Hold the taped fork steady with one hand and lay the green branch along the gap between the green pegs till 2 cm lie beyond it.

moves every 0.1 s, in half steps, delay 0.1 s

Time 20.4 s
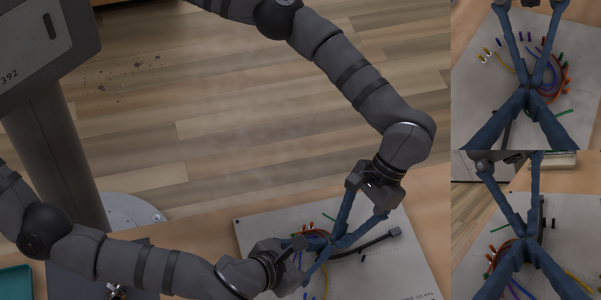C556 R548783383570551549558500418000e421745373 L553783385459582459453519586000e524716473

hold
L501502502503498501500
L500504506507496501500
L498506512515492505500
L498508516520488507500
L494510518521484509500
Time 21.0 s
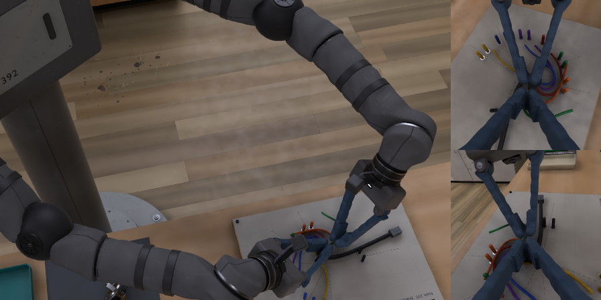C556 R548783383570551549558500418000e421745373 L553784386459583462450515585000e524716472

L494512516520482507500
L495512513518484506500
L497510508515490505514
L499506503508494503500
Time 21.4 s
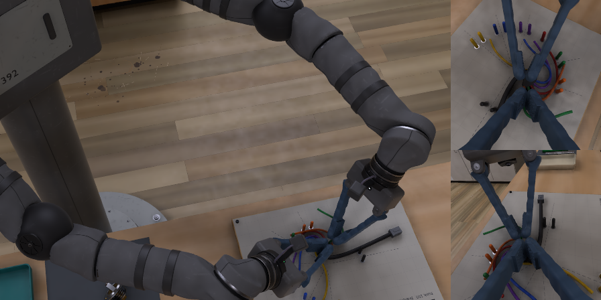C556 R547783383570551549558500418000e421745373 L552785388459585467442504581000e524715471

L499504498
L502502495504496498500
L502502495504492498500
L505500496504490498500
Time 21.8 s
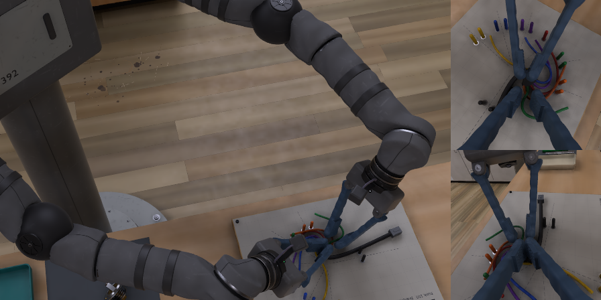C556 R547783383570551549558500418000e421745373 L552786388460586469440501580014e523715469

L504500500504486498500
L505500502504480498500
L506500504503474497500
L509502507505466496500
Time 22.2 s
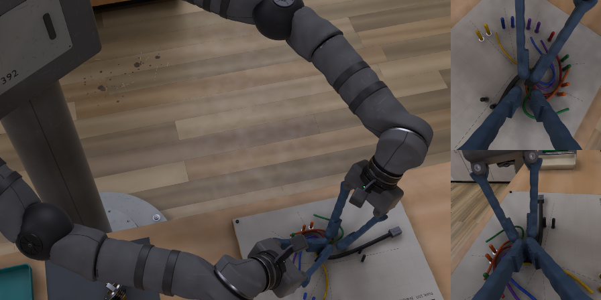C556 R547783383570551550558500418000e421745373 L552786388463587468433500575014e524715472

L509500507505458496500
L509500507505454496500
L510500509505450496500
L510500509505450496500
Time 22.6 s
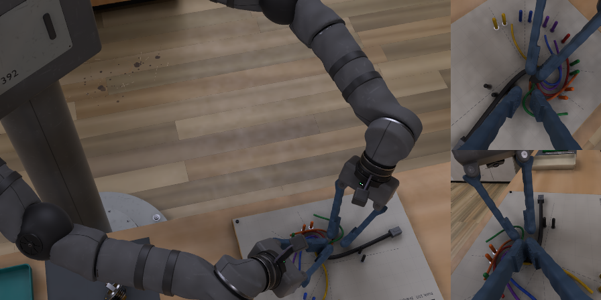C556 R547783383570551549558500418000e421745373 L554786389475589463416500555014e528714484

L508500510506450498503
L506500510507450497500
L506502510510450498500
L505502511510450498500
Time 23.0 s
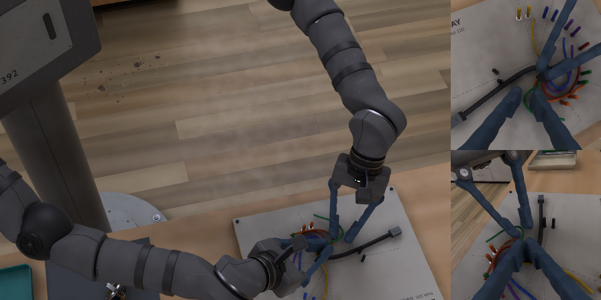C556 R547783383570551549558500418000e421745373 L555786391487591461405499530017e529713491

L505502511510450498500
L505500511510450498500
L503500512510450498500
L504502514511450500500
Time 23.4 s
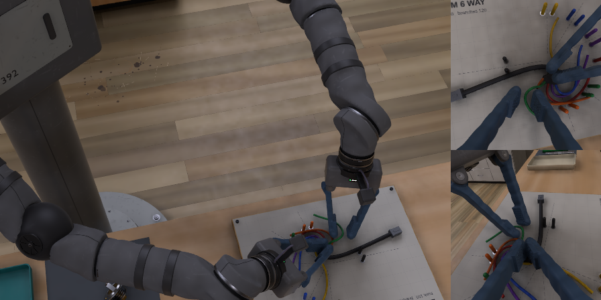C556 R547783383570551549558500418000e421745373 L556787392497593464400499506017e530712493

L502502514513450501500e501480493
L501502513514452503500e499478483
L497502514517452504500
L495502515518452506500
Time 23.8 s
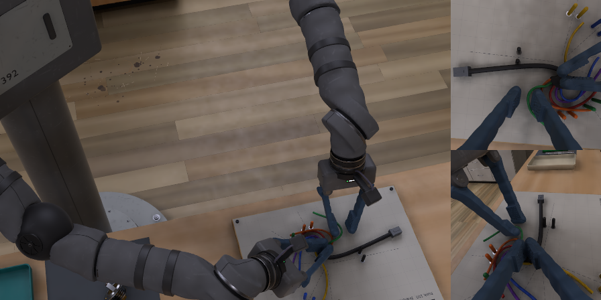C556 R547783383570551549558500418000e421745373 L556787395506595471402499479017e530709493

L495500515518452506500
L495502515518454507500
L495500515518454507500
L492502516522456510500
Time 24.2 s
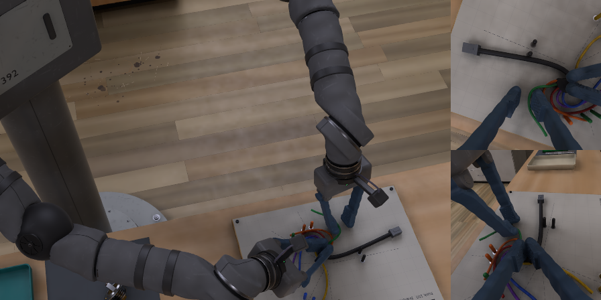C556 R547783383570551549558500418000e421745373 L555787397508598483413499451017e530706488

L488502518523458512500
L487502516521464515500
L488502514517470515500
L491502510513478510500
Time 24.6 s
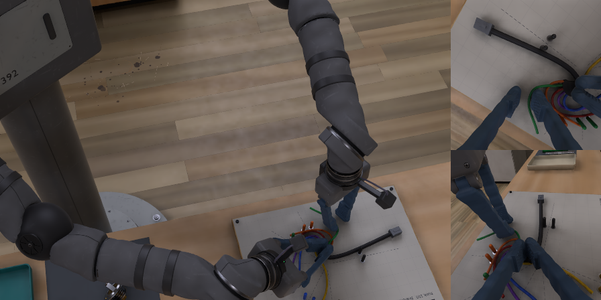C556 R547783383570551549558500418000e421745373 L553787400503600496425499434017e528705481

L492502508509486507500
L495500504506492504500
hold
hold
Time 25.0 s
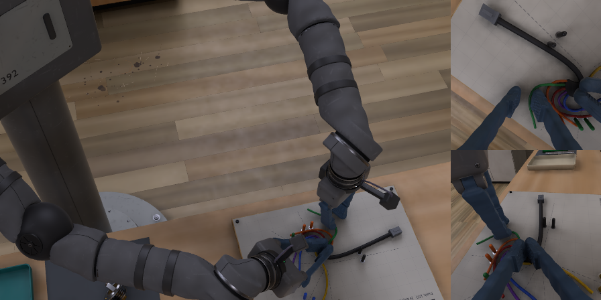C556 R547783383570551549558500418000e421745373 L552788401500600500429500429017e528705479

hold
L496500506501498502500
L488500512503494501500
L477500518503490503500
L469500524504486505497
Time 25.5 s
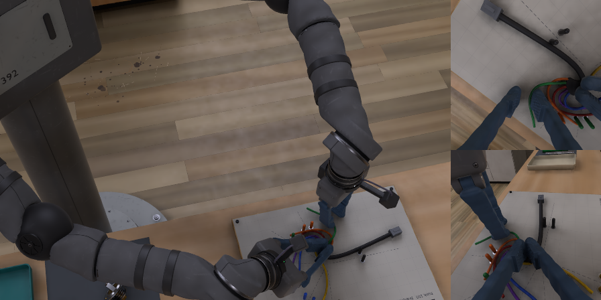C556 R547783383570551550558500418000e421745373 L551787402499600501431500428017e528705479

L463500526506486508500
L461500527508486508500
L466500523508490508500
L474500520505492507500
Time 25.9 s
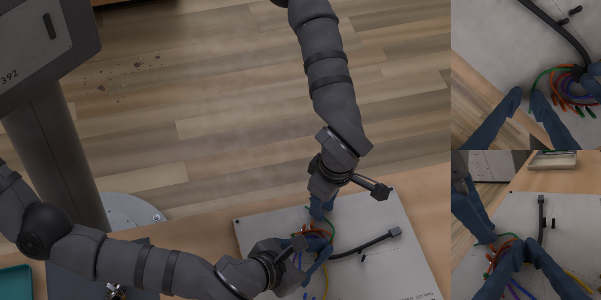C556 R547783383570551550558500418000e421745373 L545787406495600504437500422014e529704483

L481500512
hold
hold
hold
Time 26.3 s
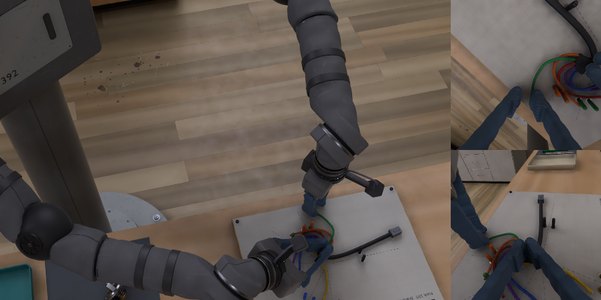C556 R547783383570551549558500418000e421745373 L543787408493600505439500421014e529704484

hold
L491502499500496500500
L482504499499494498500
L478506499499494498500
L478508500499496498500
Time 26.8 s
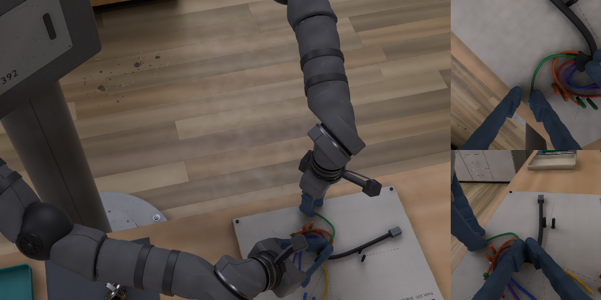C556 R547783383570551549558500418000e421745373 L541788408494600504441500420014e529705485

hold
L489506500500498500500
L494506500500500500486
L496506500501500502500
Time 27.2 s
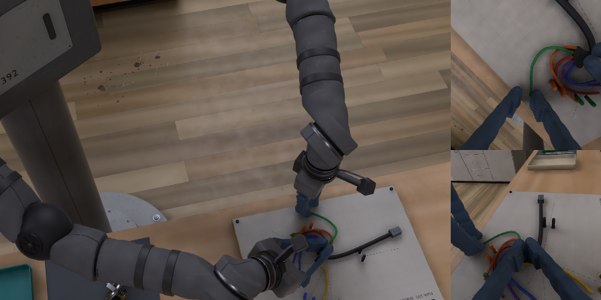C556 R547783383570551549558500418000e421745373 L539788408495600504442500419014e529705486

hold
L496506502
hold
hold
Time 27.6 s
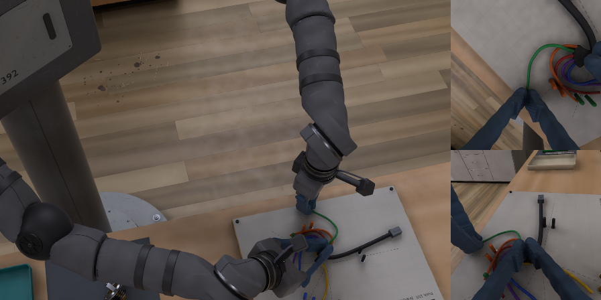C556 R547783383570551549558500418000e421745373 L539788408494600504442500419000e529705486

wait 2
L500504500
hold
L500506500
hold
L500504500
L500492500503500501500
L500480500503500503500
L498460496505500507500
L498444494506498510500
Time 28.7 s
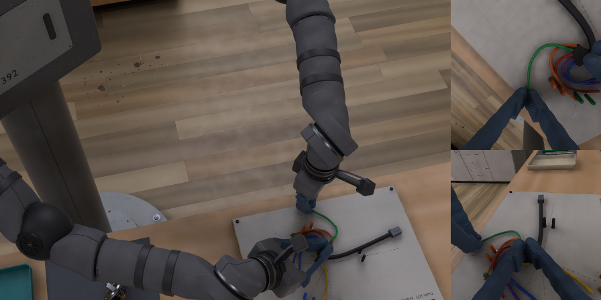C556 R547783383570551549558500418000e421745373 L539786408493600505442500419000e529704485

L498438490511498515500
L497438488514498518500
L497450488514498518500
L498462490511498515500
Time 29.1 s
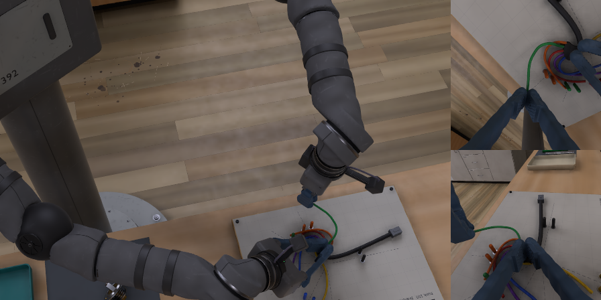C556 R547783383570551550558500418000e421745373 L538776406484598511443500418000e528699478

L498478494
hold
hold
hold
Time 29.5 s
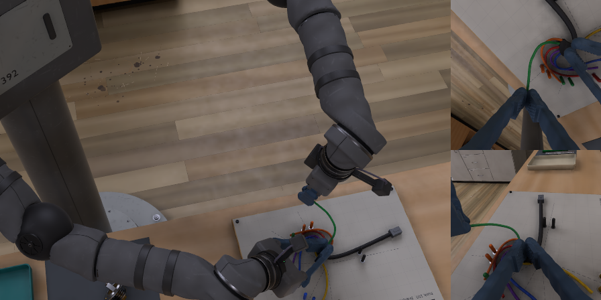C556 R547783383570551549558500418000e421745373 L538774405480597514443500418000e527697475

hold
L496500495497498499500
L491500493495494498500
L481502486490488498500
L475502482486484497500
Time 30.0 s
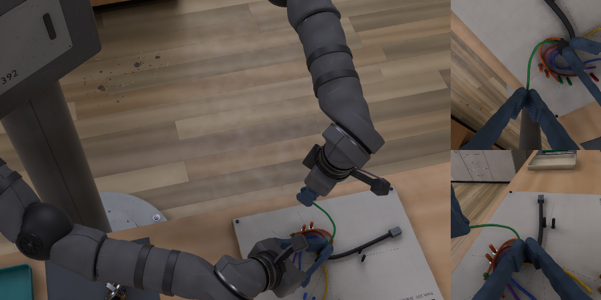C556 R547783383570551550558500418000e421745373 L537774404481597511445499416000e527698477

L469506474482478494500
L466506465477474492500
L465510458476472489500
L466510456474470485500
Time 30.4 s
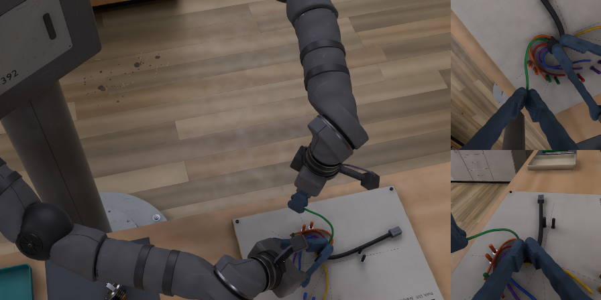C556 R547783383570551550558500418000e421745373 L532774400483599500455493411000e528700481

L469512457476470484500
L473516457476470484500
L477518460480474484500
L480520463483478485500
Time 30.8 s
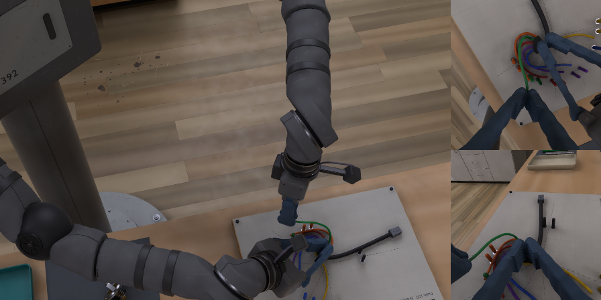C556 R547783383570551550558500418000e421745373 L527777393495599484470484406000e529705486

L485518469487484490500
L488516477491488493500
L492510486
hold
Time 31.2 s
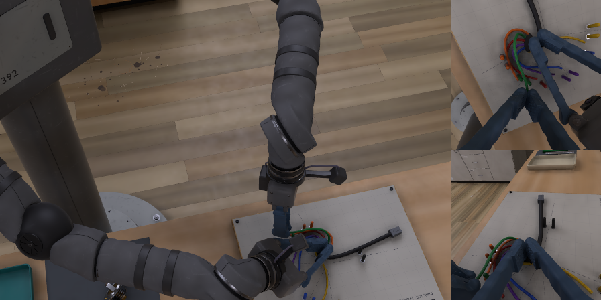C556 R547783383570551550558500418000e421745373 L525779389501598478477479405000e529708486

L498502496
hold
hold
hold
L494504502
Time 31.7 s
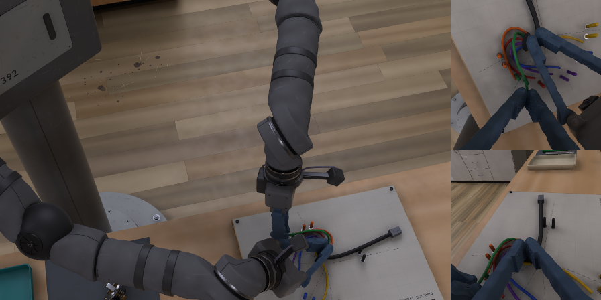C556 R547783383570551550558500418000e421745373 L525780388502598478477479405000e529708485

L489508505
L486514508501502497500
L486520508501506497500
L490522506503510497500
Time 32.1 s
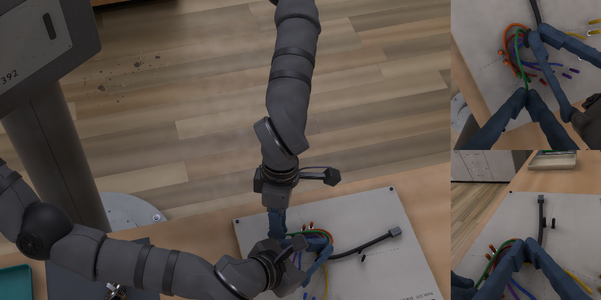C556 R547783383570551550558500418000e421745373 L523781389502598478476480405000e529709486

L494522507503512497500
L496518506503514497500
L499516509503518497500
L500516511504524494500
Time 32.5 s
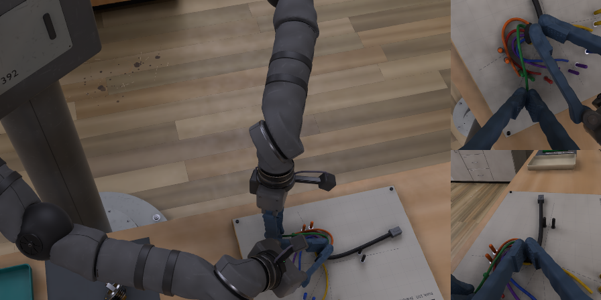C556 R547783383570551550558500418000e421745373 L522785390502598480468482407000e529709486

L501516513504528494500
L501514513504532494500
L503510512504534494500
L505508511505532496500
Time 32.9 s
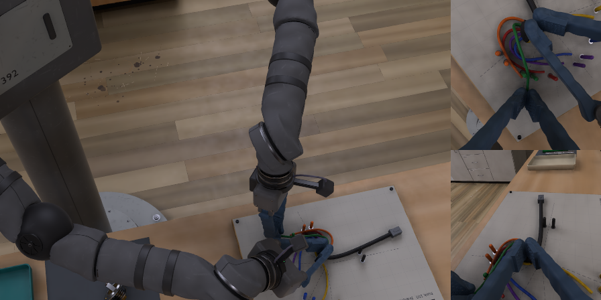C556 R547783383570551550558500418000e421745373 L522787392503598482453485413000e529709486

L504506509505528496500
L503506507503522497500
L502506504501516497500
L501504502
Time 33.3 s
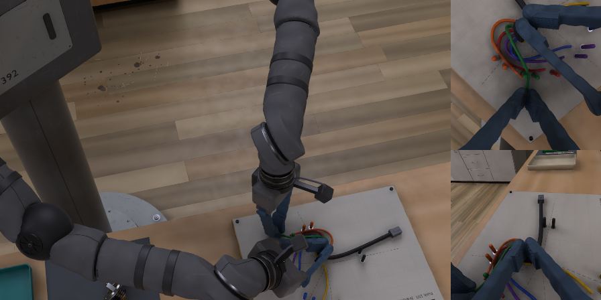C556 R547783383570551550558500418000e421745373 L523788393502599483442487420000e529708486

hold
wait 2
L500502500501496502500
L499502498501492502500
L496500495502486504500
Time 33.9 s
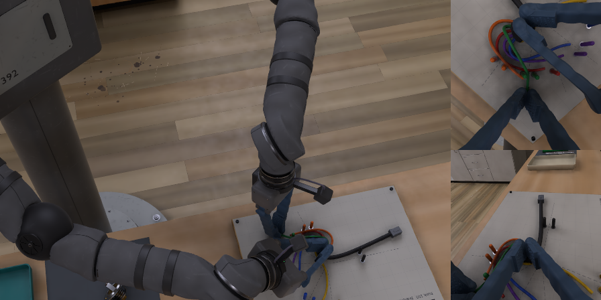C556 R547783383570551550558500418000e421745373 L523788393502598483440488421000e529708486

L494500492500480504500
L492500486499474507500
L491500484499468509500
L491500484500466511500
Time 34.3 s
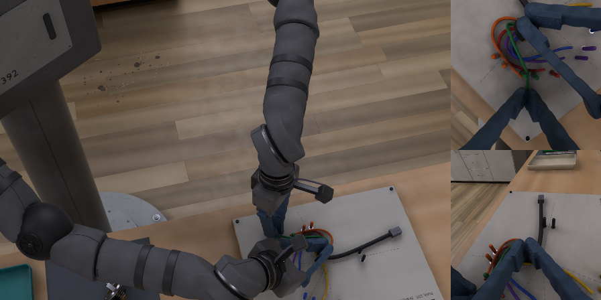C556 R547783383570551550558500418000e421745373 L522788392501599483450486415000e529709485

L492500486500466511500
L492500490500470511500
L492500492500474511500
L493500494499482509500
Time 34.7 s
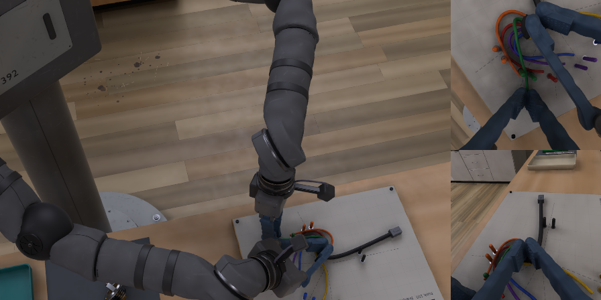C556 R547783383570551550558500418000e421745373 L521788390499599483465484408000e528711483

L496502495500488506500
L498502496500492504500
L499500498
hold
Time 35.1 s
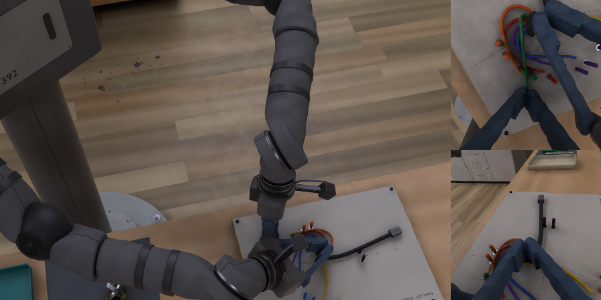C556 R547783383570551550558500418000e421745373 L520788389496598483475483405000e528712483

hold
L499500503502504499500
L496500506504508498500
L498500510504516498500
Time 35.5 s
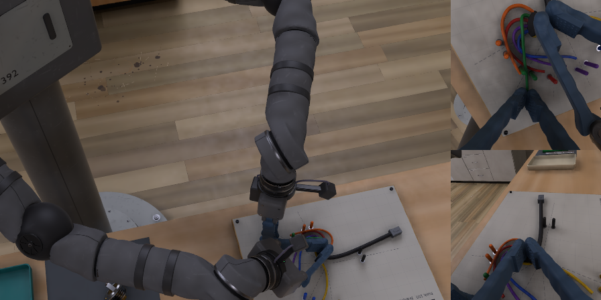C556 R547783383570551550558500418000e421745373 L520788390496599484474483405000e528712483

L499500513504522498500
L503502518504528498500
L506502519504532498500
L508502518506534498500
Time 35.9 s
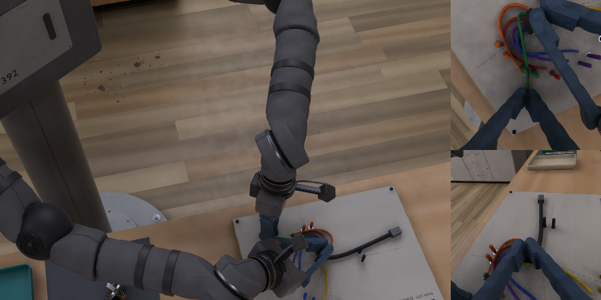C556 R547783383570551550558500418000e421745373 L520788392495599486463485408000e528711483

L507500517506532498500
L509500516506530498500
L508500514506528498500
L506500510504522498500
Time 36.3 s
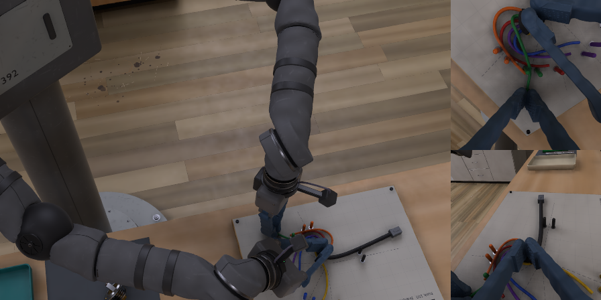C556 R547783383570551550558500418000e421745373 L521788394494599490447488416000e528709483

L505500507502516499516
L502500506502510499500
L502498504
hold
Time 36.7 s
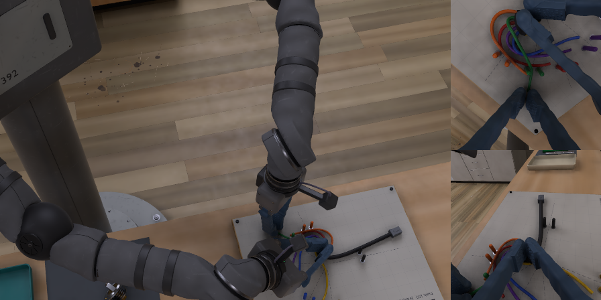C556 R547783383570551550558500418000e421745373 L521788395494599491440489421009e529708483

L503498503
L502490504
L498480505
L494466507
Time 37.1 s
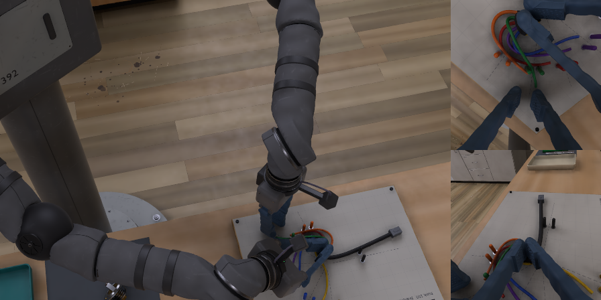C556 R547783383570551550558500418000e421745373 L522787396494599492439490421016e529707483

L493458509
L495458509
L497466508
L498478505
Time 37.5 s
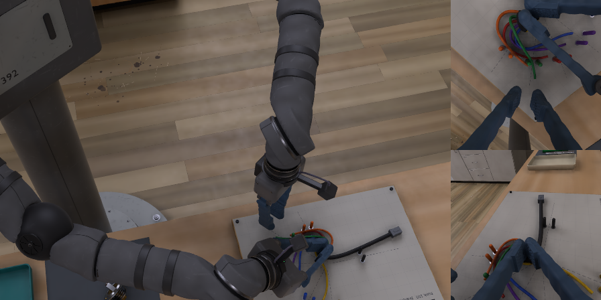C556 R547783383570551550558500418000e421745373 L521780397494599492439490421016e529703486

hold
hold
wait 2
L502504495500496500484
L504508490500492500500
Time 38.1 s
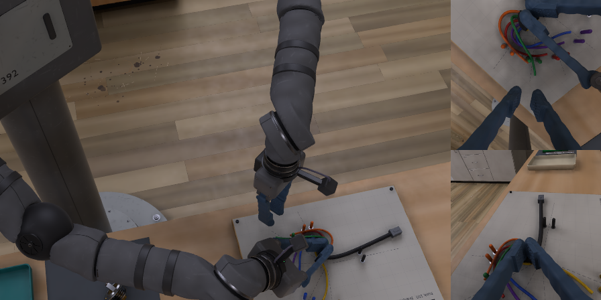C556 R547783383570551550558500418000e421745373 L520779398494599492439490421016e529703486

L509514479500484500500
L513518473502478499500
L515522468502474499500
L515522470502474499500
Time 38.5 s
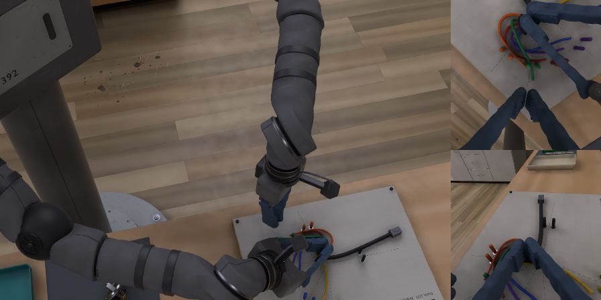C556 R547783383570551550558500418000e421745373 L521780395494600492445490417000e529704483

L511520476501478497500
L508518484
L504520490499492498500
L502522495500496500500
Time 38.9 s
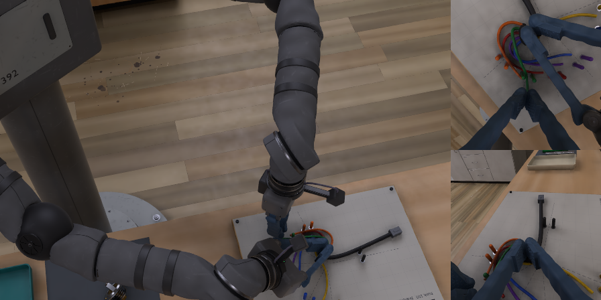C556 R547783383570551550558500418000e421745373 L523784391496600492455491411000e528706479

L501522497
L502520499
L502514499
hold
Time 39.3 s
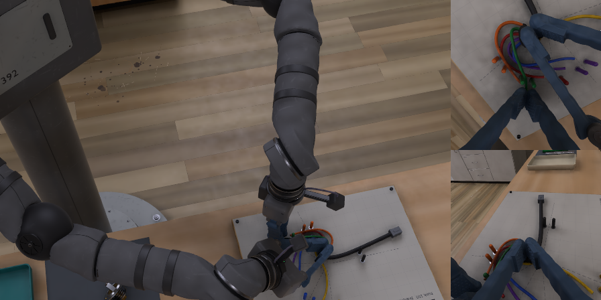C556 R547783383570551550558500418000e421745373 L524787391496600492457491410000e527708478

L500498500
L498488501498500501500
L498482501
L502478504496500502500
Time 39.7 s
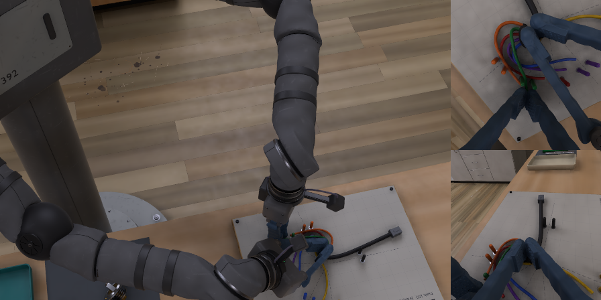C556 R547783383570551550558500418000e421745373 L524787391496600492457491410000e527708478

L506476510494502500500
L510472520489504500500
L515468531485506500500
L521464539482506499500
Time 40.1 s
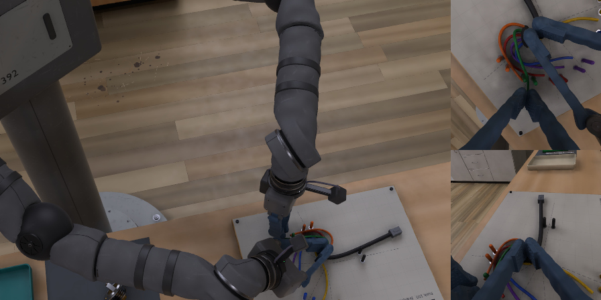C556 R547783383570551550558500418000e421745373 L524784392496599489456488411000e528707482

L520468537484504498500
L517474530487504499500
L510486518
hold
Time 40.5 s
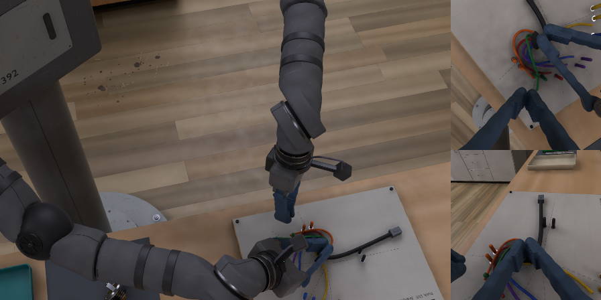C556 R547783383570551550558500418000e421745373 L528778398496598479453480414000e531706495

L502498504
hold
hold
hold
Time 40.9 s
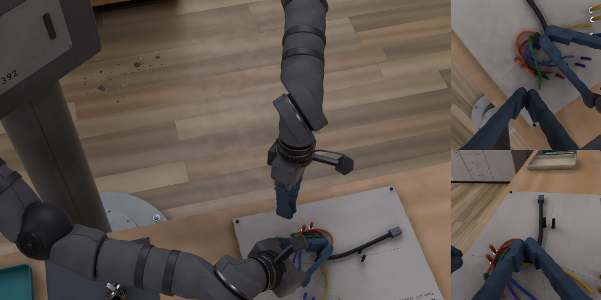C556 R547783383570551550558500418000e421745373 L528778399496598479453479414000e531706496

R500500500 L502496504500500500510
R499492498 L505492507500500500523
R497484499 L510486513
R497472497500500500510 L512480519500500500540
R490460496 L515474526500500500537
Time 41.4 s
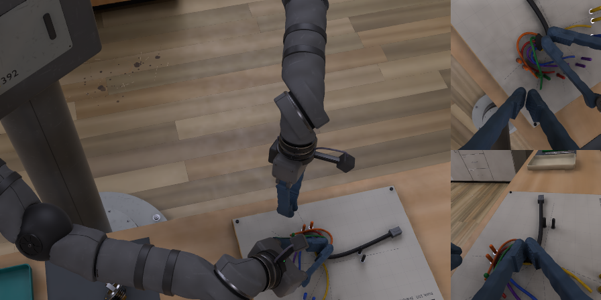C556 R547782383570552549558500418000e421744372 L529776400496598479453479414023e531705498

R481448491500500500540 L519468529500500500533
R463438485500500500540e462512462 L522466532
R450432484500500500540 L522464532500500500521
R443436483502500499540 L519468531
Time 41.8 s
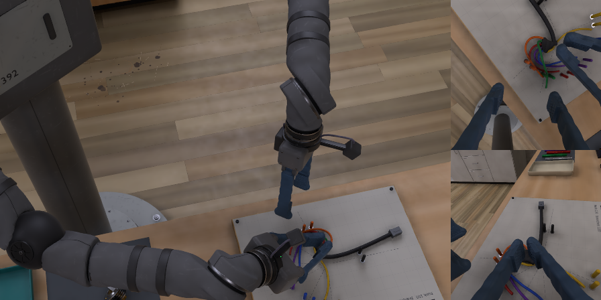C556 R544774382570552549557500418029e415746366 L532771405496598478453479414075e531702503

R445440484502498499540 L517474525500500500506
R458454487500498500535 L512480519
R470466491 L508486514
R483480496
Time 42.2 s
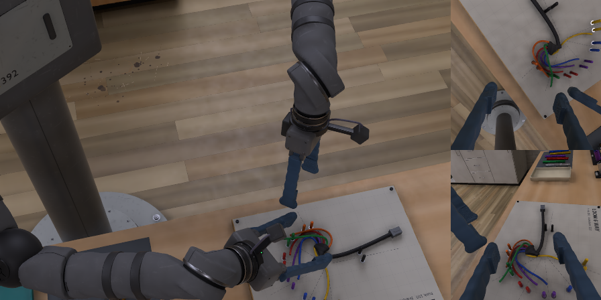C556 R536766379570552549557500418090e409747361 L534767408496597478453479414090e531701506

hold
hold
L503500501
hold
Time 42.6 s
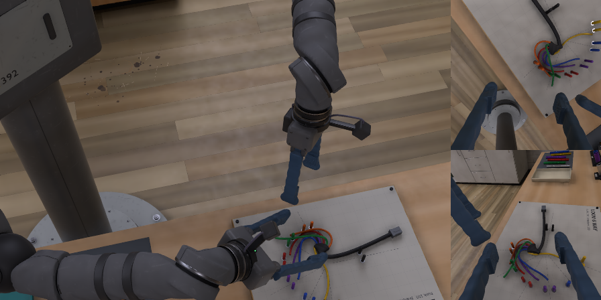C556 R534763379570552549558500418090e408747359 L535766409496598478453479414090e531700507

hold
L500500500
hold
hold
